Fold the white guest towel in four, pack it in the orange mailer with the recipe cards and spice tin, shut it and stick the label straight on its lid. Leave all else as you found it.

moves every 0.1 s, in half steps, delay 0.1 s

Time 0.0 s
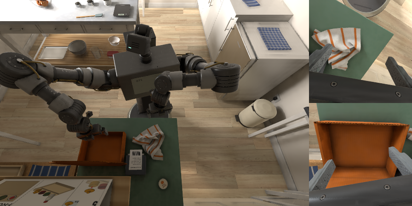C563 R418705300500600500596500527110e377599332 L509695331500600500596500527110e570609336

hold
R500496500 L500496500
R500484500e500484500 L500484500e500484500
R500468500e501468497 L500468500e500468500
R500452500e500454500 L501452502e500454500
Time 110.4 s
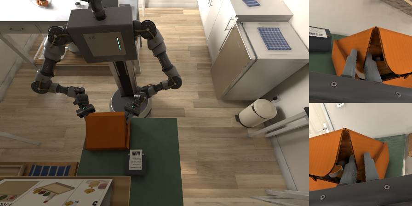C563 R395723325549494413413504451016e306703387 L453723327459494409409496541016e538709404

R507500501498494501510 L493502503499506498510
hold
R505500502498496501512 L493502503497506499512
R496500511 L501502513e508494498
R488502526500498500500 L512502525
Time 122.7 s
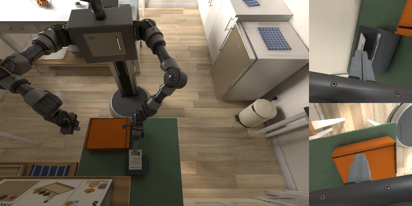C563 R387708311500600500496500600000e339621344 L473717281489538408499592539000e531646364

L499442540498500501500
L498446547496500500500
L499466536
hold
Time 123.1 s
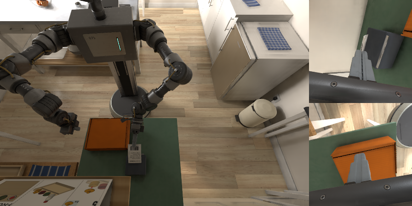C563 R387708311500600500496500600000e339621344 L473707288489537408499593538000e535640366

hold
hold
L455502512498500501500
L411502526496500500500
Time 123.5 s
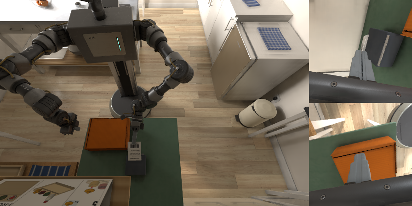C563 R387708311500600500496500600000e339621344 L473705289489537408499593537000e536639367

L385504532494500501500
L386504529493498499500
L386506531493498499500
L391506531
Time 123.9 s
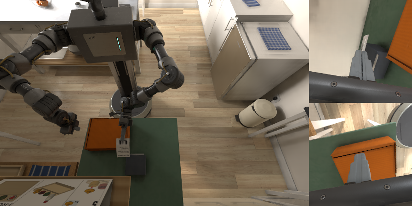C563 R387708311500600500496500600000e339621344 L453706295489533406499594534000e523645361

L390504534494500501500
R502500499 L393506535494500501500
R505500491 L402510541493500499500
R511500481e525488497 L421520553493500499500
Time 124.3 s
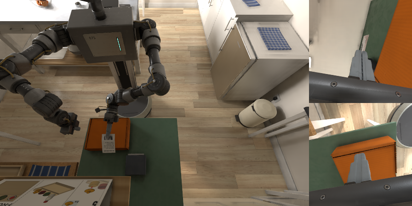C563 R387708311500600500496500600000e339621344 L431707302490529405499596530000e505655357

R523500465e548482495 L452532567491500500500
R534502455 L478540576491500500500
R547510464 L495540564494500501500
R556520478 L499536545496500500500
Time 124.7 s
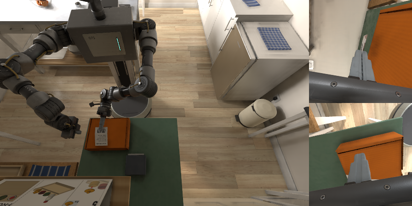C563 R392709303500600500496500600000e351620343 L419714316490523403499597523000e487659356

R564526490 L498534525
R568530499 L500530513
R571532504 L502526508498498501500
R571532504 L501524511
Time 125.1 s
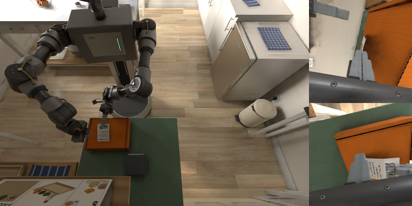C563 R404713301500600500496500600000e361624341 L419720321490522403499598522000e483661357

R571530504 L500524509
R566530504 L499524507499500498500
R544520504 L500516504
hold
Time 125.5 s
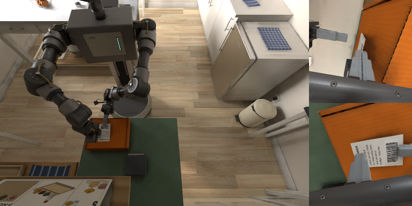C563 R419720302500600500496500600000e377631342 L419726323490520403499598520000e479663358

hold
hold
hold
hold
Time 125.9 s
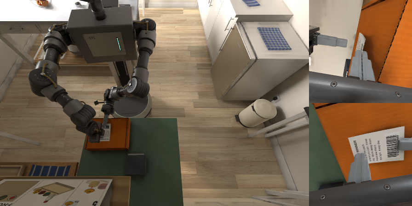C563 R420721303500600500496500600000e377631342 L419726323490520403499598521000e479663358

L503500501
L504500503
hold
hold
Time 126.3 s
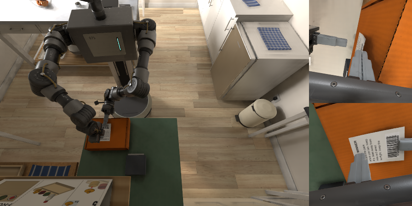C563 R420721303500600500496500600000e377631342 L419726323490520403499598521000e479663358

hold
R500516500 L497500499
R500532500 L494500501
R498540501 L494500501500502500500
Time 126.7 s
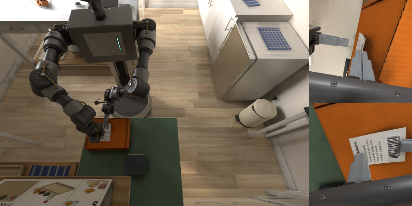C563 R420724303500600500496500600000e377633342 L419726323490520403499598521000e479664358

R500534500 L496500500
R500528500
R500522500
hold
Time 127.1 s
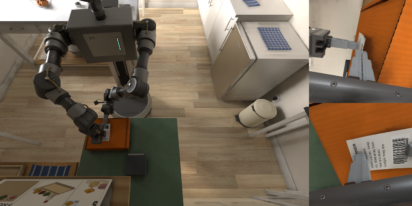C563 R420729303500600500496500600000e378636341 L418726323489520403500598521000e479663358

R500508500
hold
hold
L500498500500500500510
L500496500500500500511
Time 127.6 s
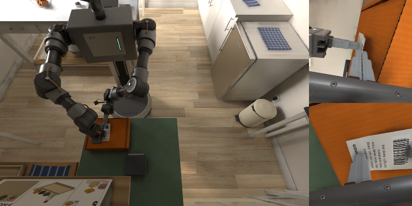C563 R420729303500600500496500600000e378637341 L418726323489520403499598520000e479663358

L500494500
L500494500500500500507
L499492512504500500500
L499490522507500501500
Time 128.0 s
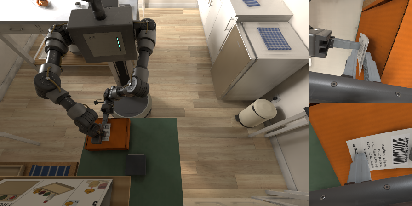C563 R420729303500600500496500600000e378637341 L418725323489520403499598520014e480663358

L498486538512500501500
L499484545513500500500
L500488533e521516503
Le503502501
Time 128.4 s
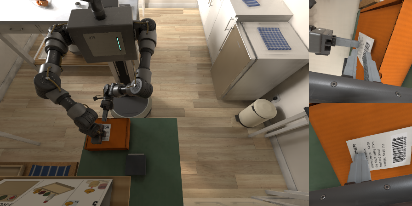C563 R420729303500600500496500600000e378637341 L418722331489529405499596529014e486667358

L499500498500500500500
hold
L499500498
L502498499
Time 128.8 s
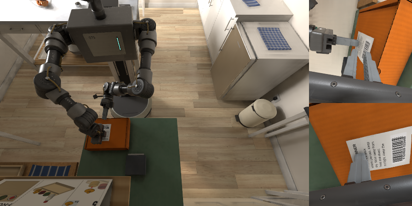C563 R420729303500600500496500600000e378637341 L418722332489529405499596529014e486667358

R501500502 L518488500
R500492504 L539476499502502499508
R499488512 L565472498511510499500e581446489
R501488522e484482499 L581472499517520499513e612426494
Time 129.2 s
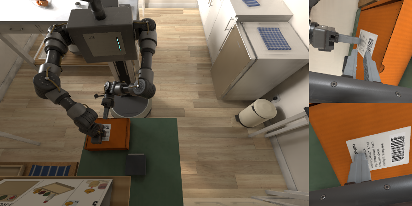C563 R420729303500600500496500600000e377637341 L421719332489529405499596529018e490665358

R501492530 L593474501521526497500e622404500
R499496531 L589476502523528498509e591364506
R498500523 L564486505522522499500e509334500
R496502515 L546492503516512497500e459354502
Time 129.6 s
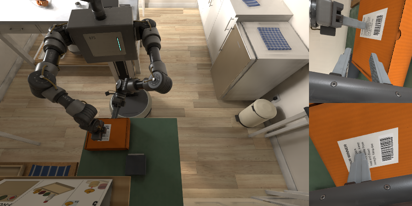C563 R420727308500600500496500600000e373634341 L439714332474542413506591542040e510645357

R494502511 L533498500511508495500
R498502510e495500498 L536494496507508497500e593514520
R504500509 L540494497506508499500e629544526
R509508509 L544490495505508502500e610530528
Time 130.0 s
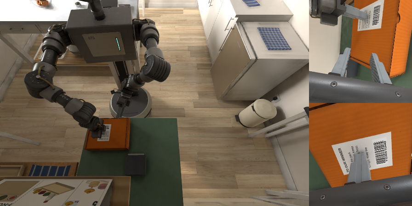C563 R418728311501600500496500600000e372634341 L445712333469550419512586549040e509625358

R505516506 L524486495503508501500e558500519
R494522505 L502494499e527502510
Le511502504
R492504506
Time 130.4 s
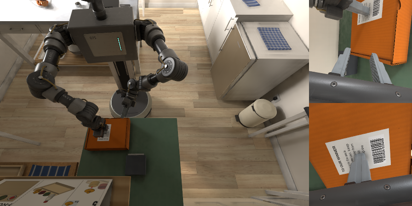C563 R420730312500600500496500600000e372635341 L452711332465552422513585551040e524629362

R497492517
R500486533 L504502498
R498490547
R495504546
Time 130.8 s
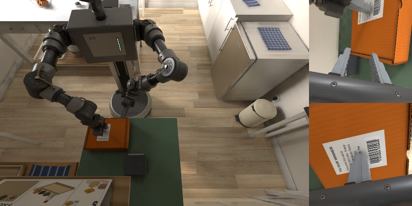C563 R420728316500600500496500600000e368633340 L451711332465552422514585551040e525629362

R498518528
R500520509
hold
hold
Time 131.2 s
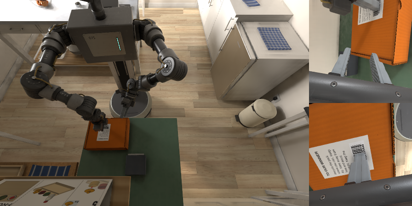C563 R419730321500600499496501600000e367635340 L451711332465552422514585551040e525629362

hold
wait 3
L499500498
hold
hold
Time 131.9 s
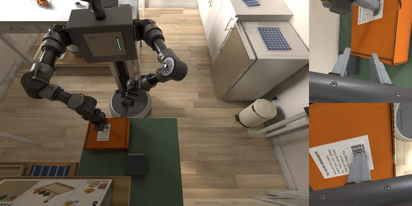C563 R419730321500600499496501600000e367635340 L451711332465552422514585551040e524629362

hold
R498472501
R492438502500500500510
R469426499500500500500
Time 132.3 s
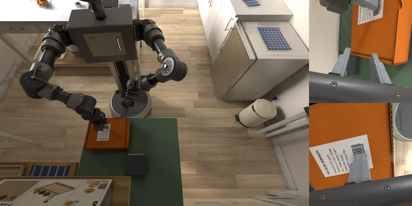C563 R418724321500600499496501600000e365631340 L451711332465552422514585551040e524629362

R442440503502500499519
R419452502e425458509
R410458502500500500513
R409462503
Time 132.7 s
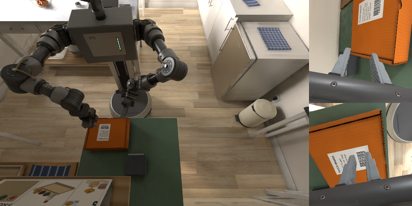C563 R404713322501600500496500600029e351622342 L451711332465552422514585551040e525629362

R410462502501500502510e417464521
R410462502e422462526
R410460502500500500511e421466530
R410462505e419476534
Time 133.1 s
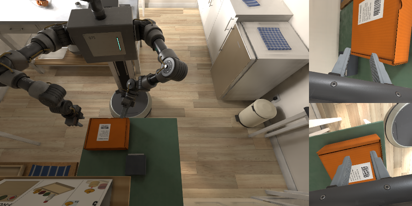C563 R388706322500600499496501600046e338617346 L451711332465552422514585551040e525629362

R415466502e429478533
R444478502
hold
R500498500
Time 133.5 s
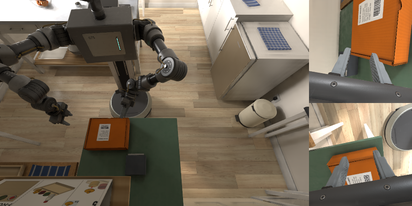C563 R373701323501600499496501600050e323612352 L451711332465552422514585551040e525629362

R504500498501500502500
hold
hold
hold
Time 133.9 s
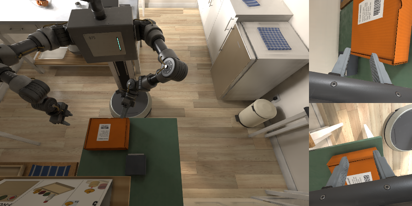C563 R374701323500600500496500600050e324612352 L451711332465552422514585551040e525629362

L500500500
hold
hold
L500500500
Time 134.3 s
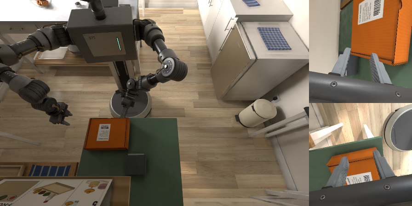C563 R374701323500600500496500600050e324612352 L451711332465552422514585551040e525629362

hold
hold
hold
hold
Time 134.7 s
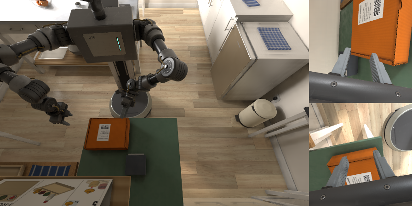C563 R374701323500600500496500600050e324612352 L451711332465552422514585551040e525629362

hold
hold
hold
hold
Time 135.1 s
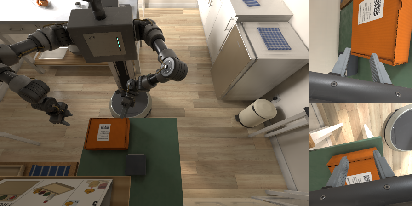C563 R374701323500600500496500600050e324612352 L451711332465552422514585551040e525629362

done
